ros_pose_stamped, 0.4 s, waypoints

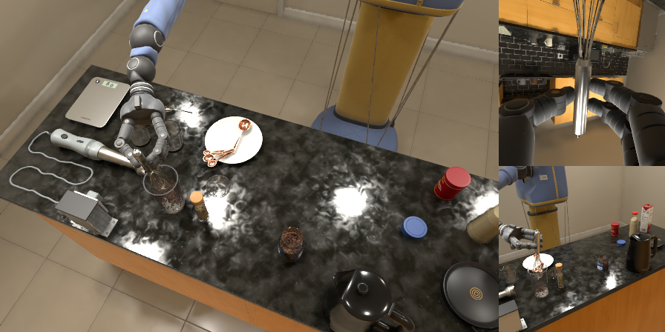R 1092 -487 304, 86 49 -16, -50 87 0, 14, tips 0 -19 176, 15 17 178, -15 17 178. Camera 1410 -53 1032, -46 -22 -86, -37 93 -4
pose: {position: {x: 1.0924, y: -0.4868, z: 0.3037}, orientation: {x: -0.198, y: 0.737, z: 0.165, w: 0.625}}
gripper: {position: 0.0140}
thumb: {thumb_x: 0.0000, thumb_y: -0.0192, thumb_z: 0.1759}
index: {index_x: 0.0152, index_y: 0.0172, index_z: 0.1778}
middle: {middle_x: -0.0152, middle_y: 0.0174, middle_z: 0.1776}

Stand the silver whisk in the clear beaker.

pose: {position: {x: 1.1003, y: -0.4821, z: 0.2567}, orientation: {x: -0.204, y: 0.756, z: 0.160, w: 0.601}}
gripper: {position: 0.0005}
thumb: {thumb_x: 0.0000, thumb_y: 0.0018, thumb_z: 0.1667}
index: {index_x: 0.0152, index_y: -0.0009, index_z: 0.1704}
middle: {middle_x: -0.0152, middle_y: -0.0001, middle_z: 0.1708}
